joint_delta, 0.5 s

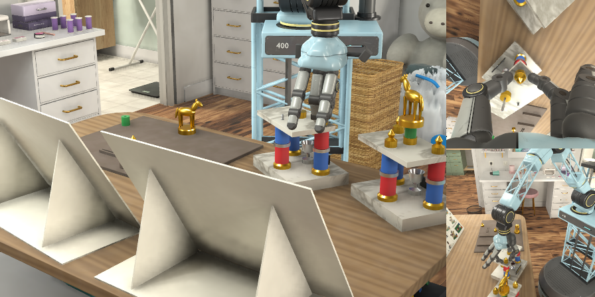R joints 9 37 19 97 -14 49 34, 754 49 170, 0 0 -100, 95 -32 0, 29, tips 0 -27 176, 30 117 163, 0 25 178, -30 117 164. Torso joints 505. Camera 2351 1 659, -94 -10 -34, -10 99 -2

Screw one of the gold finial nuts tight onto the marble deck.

R550514571501440509255477t500510498i500505496m500488497r500504497
